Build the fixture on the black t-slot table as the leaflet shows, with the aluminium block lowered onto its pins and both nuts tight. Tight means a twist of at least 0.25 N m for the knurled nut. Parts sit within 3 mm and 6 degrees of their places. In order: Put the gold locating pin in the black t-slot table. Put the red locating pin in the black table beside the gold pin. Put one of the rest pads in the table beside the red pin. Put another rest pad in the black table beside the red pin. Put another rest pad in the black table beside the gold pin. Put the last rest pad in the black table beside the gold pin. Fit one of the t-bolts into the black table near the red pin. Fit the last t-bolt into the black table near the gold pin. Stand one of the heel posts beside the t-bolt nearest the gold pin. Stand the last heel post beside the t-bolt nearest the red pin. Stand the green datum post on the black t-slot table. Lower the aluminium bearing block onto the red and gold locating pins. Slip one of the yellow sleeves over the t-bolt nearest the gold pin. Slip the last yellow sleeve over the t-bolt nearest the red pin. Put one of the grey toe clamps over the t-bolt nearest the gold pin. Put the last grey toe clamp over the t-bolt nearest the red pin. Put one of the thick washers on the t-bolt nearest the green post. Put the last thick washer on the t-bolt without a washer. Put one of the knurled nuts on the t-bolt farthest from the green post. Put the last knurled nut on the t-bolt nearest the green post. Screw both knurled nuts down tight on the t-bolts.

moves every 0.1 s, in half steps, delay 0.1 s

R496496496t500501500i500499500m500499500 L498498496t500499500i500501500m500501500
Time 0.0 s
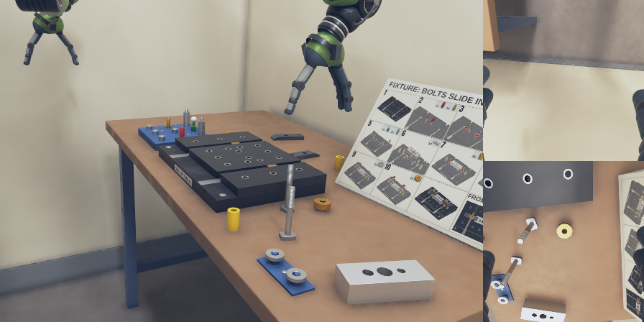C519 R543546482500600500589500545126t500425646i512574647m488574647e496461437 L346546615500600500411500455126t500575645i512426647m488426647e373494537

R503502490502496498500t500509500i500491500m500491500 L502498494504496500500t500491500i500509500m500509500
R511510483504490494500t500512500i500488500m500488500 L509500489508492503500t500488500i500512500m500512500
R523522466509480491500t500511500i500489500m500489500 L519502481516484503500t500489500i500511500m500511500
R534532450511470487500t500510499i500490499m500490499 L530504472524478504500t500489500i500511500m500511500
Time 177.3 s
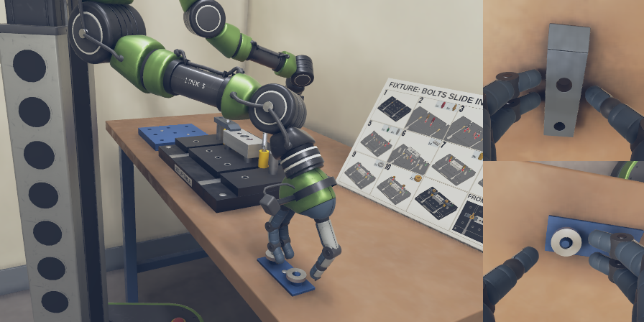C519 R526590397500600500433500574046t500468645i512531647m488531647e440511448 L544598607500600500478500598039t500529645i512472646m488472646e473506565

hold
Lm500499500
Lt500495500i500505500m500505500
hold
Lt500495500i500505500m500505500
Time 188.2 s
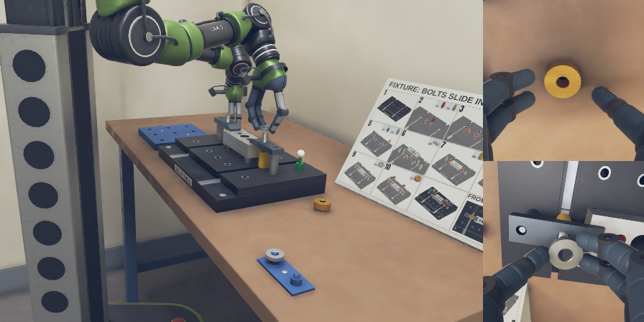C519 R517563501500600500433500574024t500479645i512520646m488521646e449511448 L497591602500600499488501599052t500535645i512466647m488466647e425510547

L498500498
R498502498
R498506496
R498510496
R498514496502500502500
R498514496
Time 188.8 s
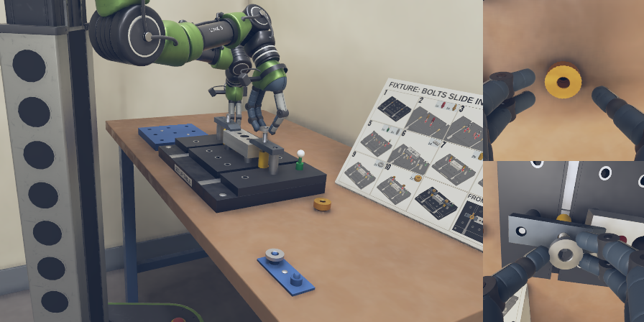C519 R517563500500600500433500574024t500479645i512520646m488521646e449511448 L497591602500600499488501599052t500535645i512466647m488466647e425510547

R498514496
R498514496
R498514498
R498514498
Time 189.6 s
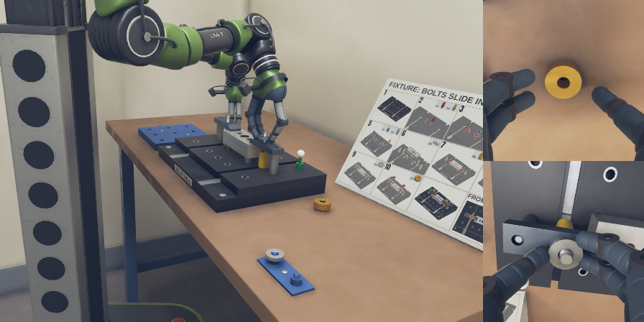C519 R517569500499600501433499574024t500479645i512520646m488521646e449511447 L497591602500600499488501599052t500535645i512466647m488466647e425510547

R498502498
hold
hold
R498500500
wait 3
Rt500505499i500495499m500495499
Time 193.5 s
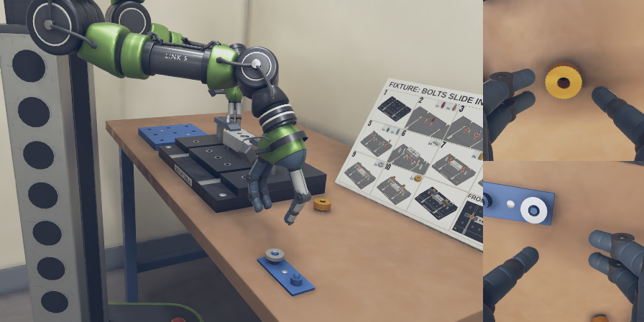C519 R518582420499600501433498575046t500468645i512531646m488531647e423508449 L497591602501600499488501599052t500535645i512466647m488466647e425510547

R500558448498500498500
R500540474
hold
hold
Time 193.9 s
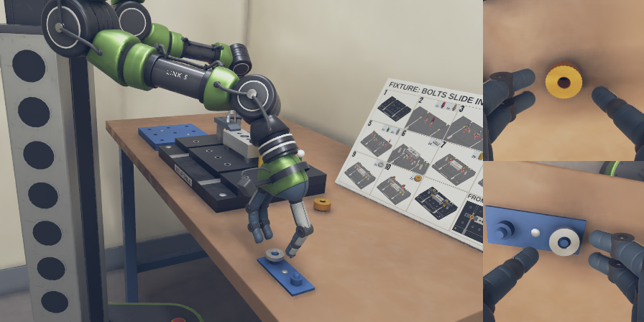C519 R518590411500600501433499575046t500468645i512531646m488531647e428510451 L497591602500600499488501599052t500535645i512466647m488466647e425510547

hold
R500502500i500499500m500499500
R500510502t500501500
R498518502498498500500t500504499i500497499m500496499
R498522502t500501500i500499500m500499500
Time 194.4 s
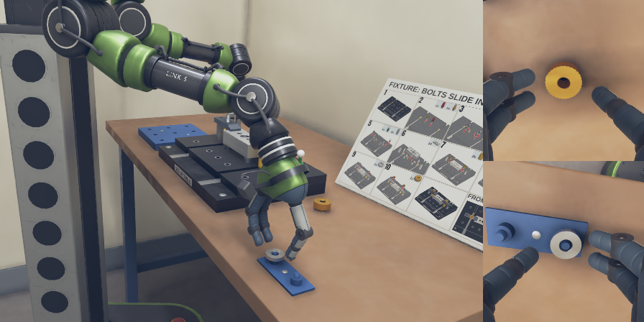C519 R518591411500600500434500575045t500468645i512531646m488530647e429510451 L497591602500600499488501599052t500535645i512466647m488466647e425510547

R498520500t500503500i500497500m500497500
R500514500
Ri500499500
Rt500505499i500496499m500495499
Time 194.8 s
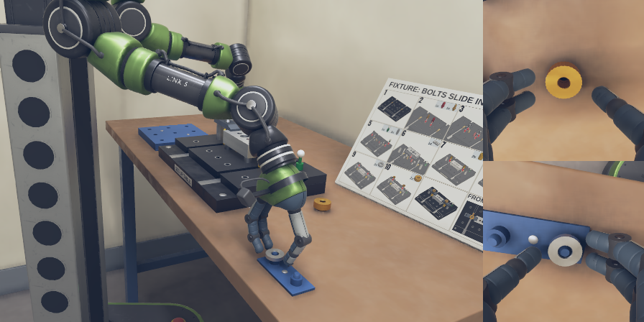C519 R518594411500600500433500574039t500471645i512528646m488527647e429510451 L497591602500600499488501599052t500535645i512466647m488466647e425510547

Rt500501500i500499500m500499500
Rt500499500m500501500
Rt500498501
Rt500503501i500496501m500496501
Rm500496500
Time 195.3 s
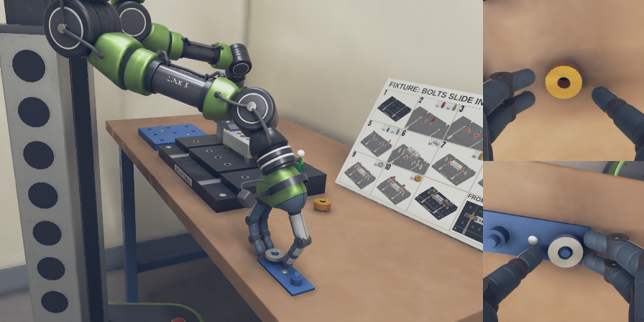C519 R518595411500600500433500574037t500472645i512527646m488526646e429510451 L497591602500600499488501599052t500535645i512466647m488466647e425510547

Rt500505500i500496500m500495500
Rt500505500i500495500m500494500
Rt500505500i500495500
Rt500505500i500495500m500495500
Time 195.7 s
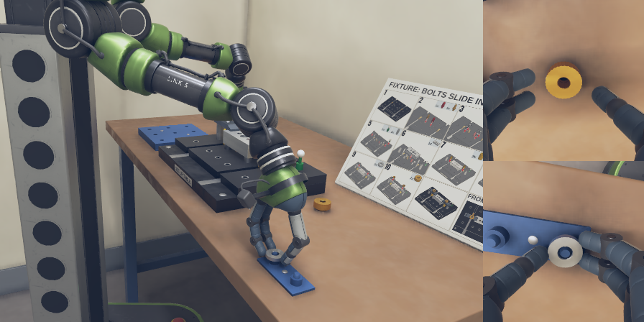C519 R518595411500600500433500574026t500478646i512522647m488520647e429510451 L497591602500600499488501599052t500535645i512466647m488466647e425510547

Rt500502499i500499499m500498499
Rt500505498i500496498m500496498
Rt500508497i500494498m500494498
Rt500509497i500493498m500493498
hold
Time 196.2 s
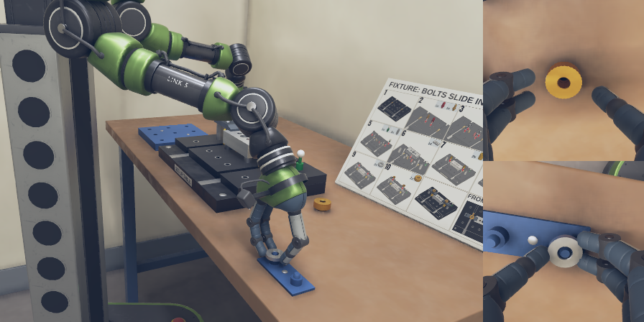C519 R518595411500600500433500574023t500479645i512521646m488519647e429510451 L497591602500600499488501599052t500535645i512466647m488466647e425510547

Rm500493498
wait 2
R498490500
R498472502
R501454520500494498500
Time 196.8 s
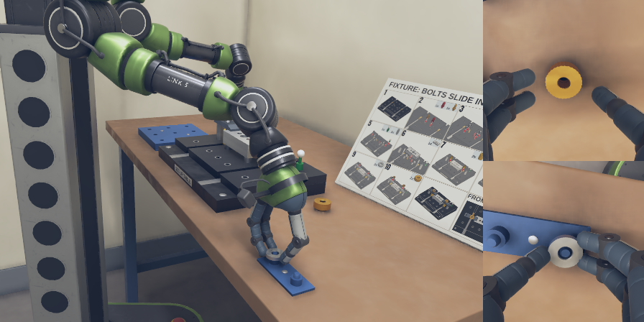C519 R518594411500600500433500574023t500480645i512520646m488519647e429510451 L497591602500600499488501599052t500535645i512466647m488466647e425510547

R507440549500482498500
R510438583500470500500
R512442611500460500500
R511448629500454500500
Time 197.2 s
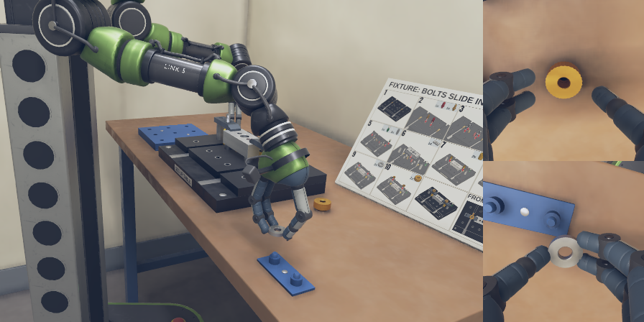C519 R519585419501600499426501567023t500480645i512520646m488519647e425509450 L497591602500600499488501599052t500535645i512466647m488466647e425510547

R508454637502452500500
R506456641502450500500
R502458640502450500500
R498458642502448500500
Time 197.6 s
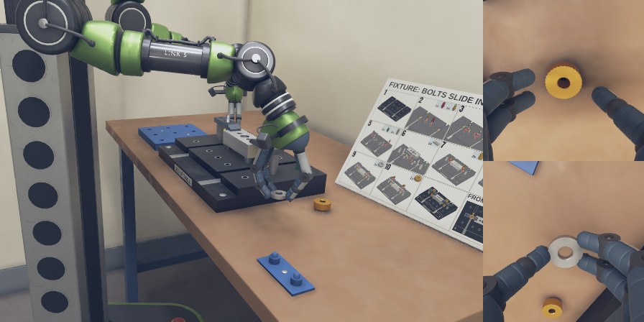C519 R521578441501600499411501545023t500480645i512520646m488519647e420508444 L497591602500600499488501599052t500535645i512466647m488466647e425510547

R494458642502448500500
R490458640502448500500
R488458640502448500500
R482458639502450502500
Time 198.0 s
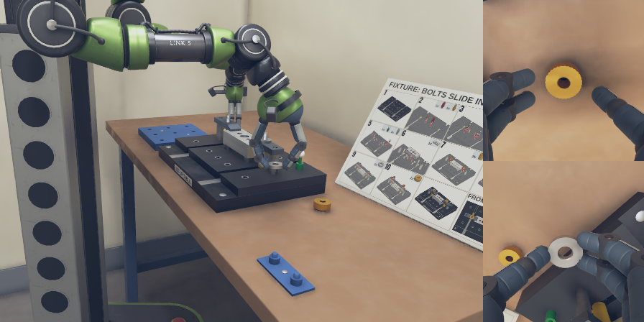C519 R520571464501600499402502518023t500480645i512520646m488519647e422508436 L497591602500600499488501599052t500535645i512466647m488466647e425510547

R478458639502450502500
R474458639502448502500
R470458636502448500500
R466458636502448500500
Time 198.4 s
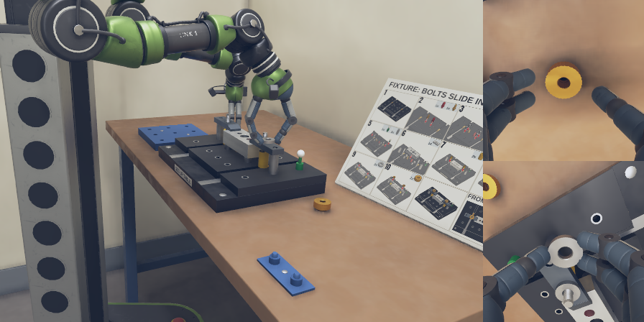C519 R517564486501600499401501490023t500480645i512520646m488519647e429509432 L497591602500600499488501599052t500535645i512466647m488466647e425510547

R462458636502448500500
R456458635502450502500
R452458635502448502500
R448458633502450502500
